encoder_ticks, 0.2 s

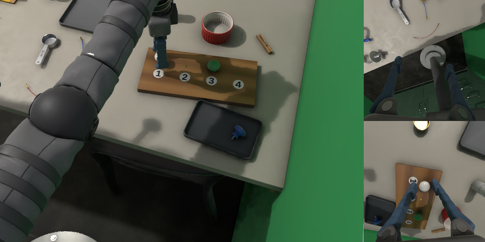R joints 74 -13 9 27 123 125 12, 722 -117 49, 0 0 -100, 75 66 0, 43. L joints 103 37 -86 118 -114 117 -155, 414 110 198, 0 0 -100, -33 -94 0, 124. Camera 275 -446 710, 41 24 -88, 51 -86 0
2890,1903,2155,2353,3448,3473,2186,43,3223,2465,1068,3396,749,3379,279,124

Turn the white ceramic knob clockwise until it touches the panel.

2886,1911,2116,2360,3484,3480,1793,43,3223,2464,1068,3396,749,3379,279,124
